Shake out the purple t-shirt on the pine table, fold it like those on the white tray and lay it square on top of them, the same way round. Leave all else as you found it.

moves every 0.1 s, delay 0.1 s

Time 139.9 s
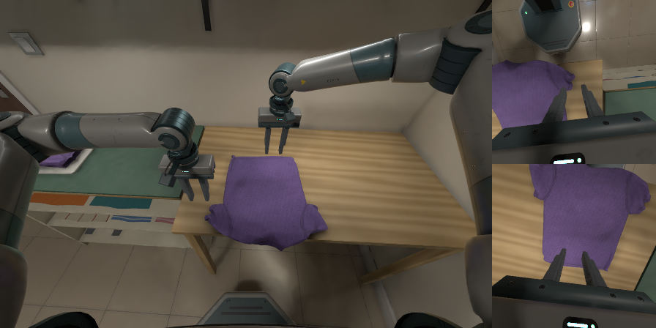C547 R525617376500600500400500501040e593522333 L462623329500600500400500501038e377559325 E500548

Re500515496 Le501511502
Re500515496 Le501511502
R500499499e499514497 Le501510502
Re499512498 L501500499e501508501
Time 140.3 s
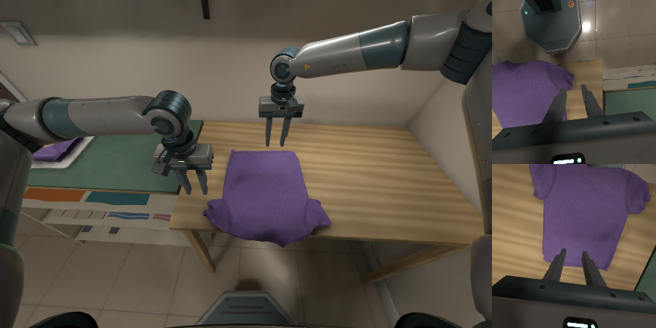C547 R525608376500600500400500501040e594517331 L462613329500600500400500501038e377553326 E500548

Re499510499 Le501507501
R500500499e499508499 Le501505501
hold
hold
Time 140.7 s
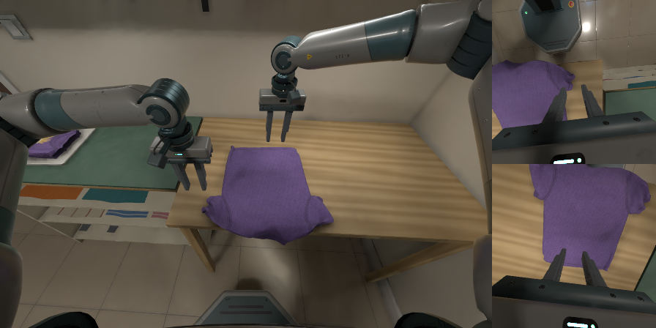C547 R525604376500600500400500501040e594515331 L462609329500600500400500501038e378551326 E500548

hold
hold
R499500499 L500500499
R497501501 L500501498500500500503
R493503503 L500502498
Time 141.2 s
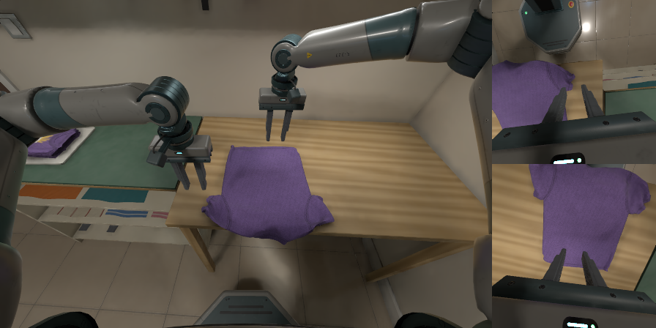C547 R524604376500600500400500501040e593515331 L462609329500600500400500501041e378550326 E500548

R489504504 L500503497
R485506506 L500504497
R482507508 L500505497
R478509510 L501506497
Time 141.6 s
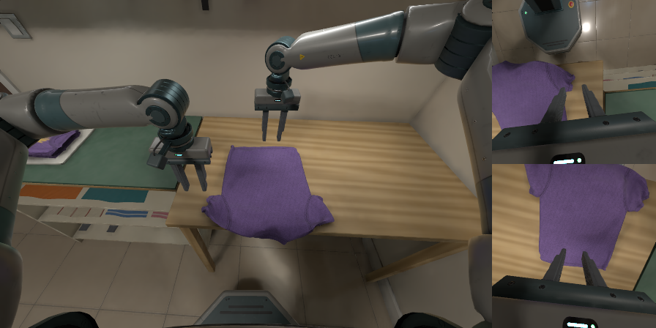C547 R521606378500600500400500501040e590516332 L462611329500600500400500501041e378551326 E500548

R476509512 L501506496
R473510512 L501507496
R472511513 L500508496
R471512514 L500508495
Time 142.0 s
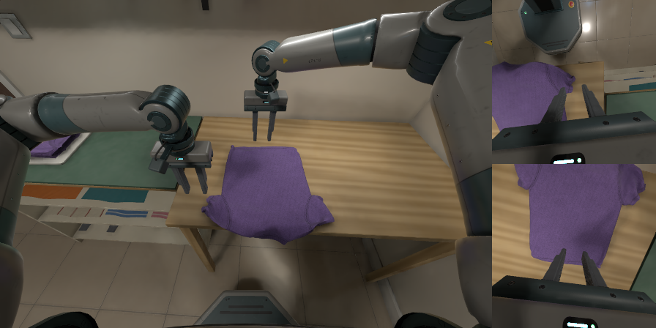C547 R511610383500600499400500501040e580521337 L462613328500600500400500501041e378553326 E500548

R470513515 L501508495
R469512515 L501508495
R469512515e462515507 L501509495
R469512514 L501508495
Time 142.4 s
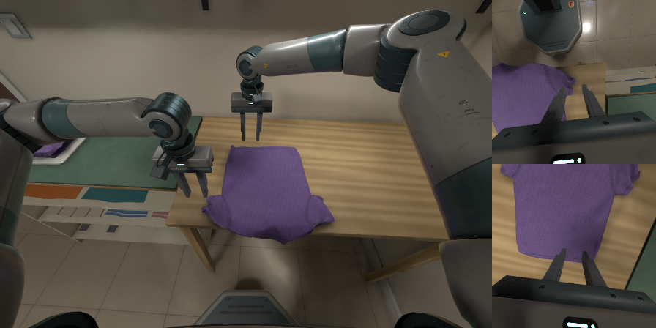C547 R501614388500600499400500501040e568526340 L462616327500600500400500501041e378555326 E500548

R470511514 L501508495
R472511513 L501507496
R474510513 L501507496
R476510512 L501507497
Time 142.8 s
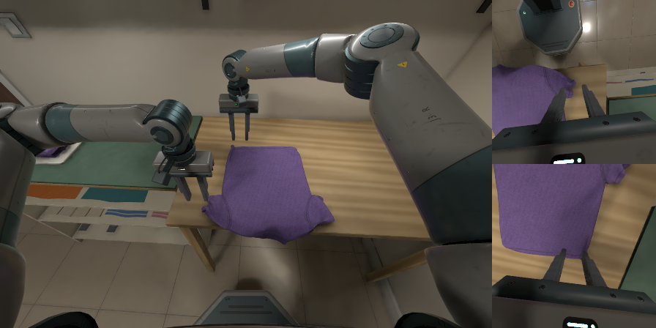C547 R491618393500600499400500501040e556531341 L462619325500600500400500501041e378557326 E500548

R478509510 L501506496
R481507508 L501505496
R485506506 L501504497
R490503505
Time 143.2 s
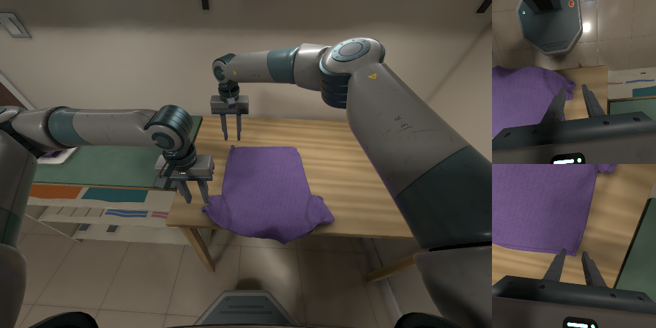C547 R484621397500600499400500501040e547536342 L462621324500600500400500501041e378558325 E500548

R493502503 L501501498
hold
R499500500
hold
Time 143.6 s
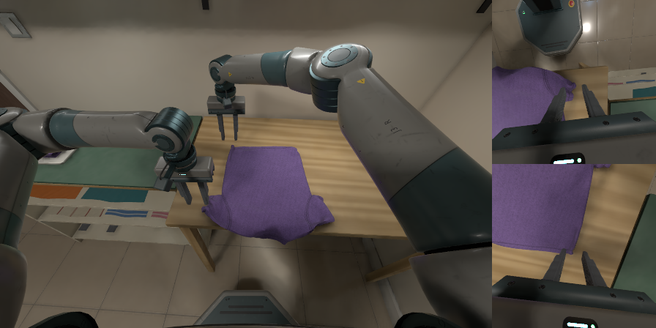C547 R482622398500600500400500501040e544537341 L462622324500600500400500501041e378559325 E500548

hold
hold
hold
L502499499
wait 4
R501503499 L502503500
R502508499 L502509501500500500503
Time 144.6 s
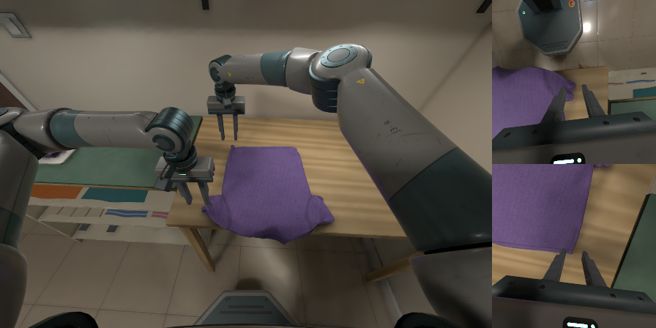C547 R482622398500600500400500501040e544537342 L462622324500600500400500501041e378559326 E500548

R502517500 L503517502
R503523500 L504524503
R503528500 L505529503
R504530500 L505531503
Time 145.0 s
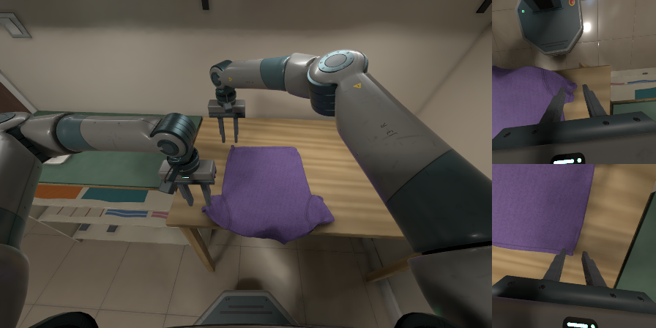C547 R482628398500600500400500501040e544542342 L463628325500600499400500501044e379564325 E500548

R504527500 L504528502
R503523500 L503523502
R502516500 L502517501
R501511499 L502512500
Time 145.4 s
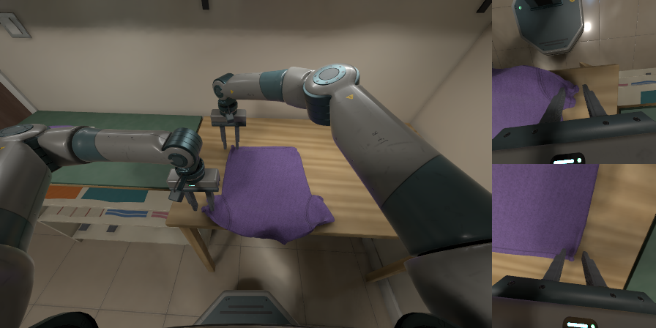C547 R483637399500600500400500501040e543547342 L464637326500600499400500501044e380570325 E500548

R501508499 L501508499
R501506499 L501506499
R501504499 L501504499
R501503499 L501503499
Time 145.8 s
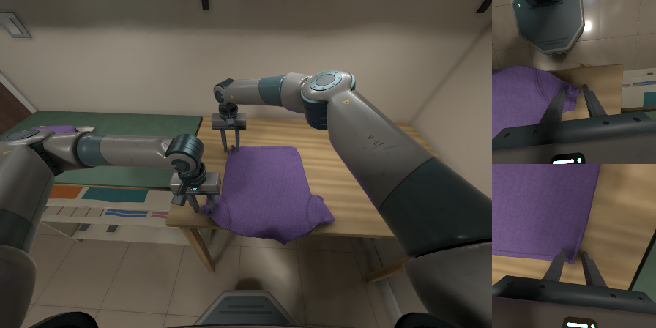C547 R483640399500600500400500501040e543549342 L464640327500600500400500501044e380572325 E500548

hold
hold
hold
R502499498500500500493 L502501499500500501492
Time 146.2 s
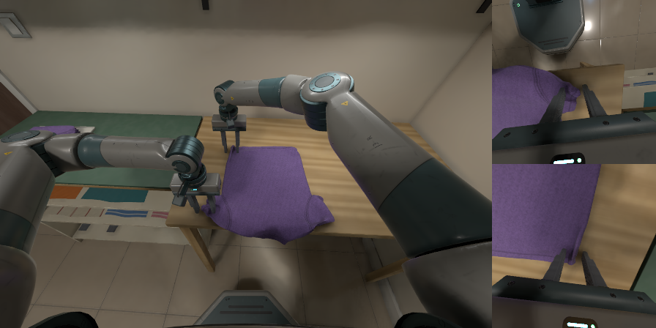C547 R483641399500600500400500501040e543549342 L464641327501600500400501501044e380572325 E500548

R502499498500500500485 L502501499500500501483
R503499499 L503502498
R503500499500500500490 L503502498500500500490
R503500499500500500490
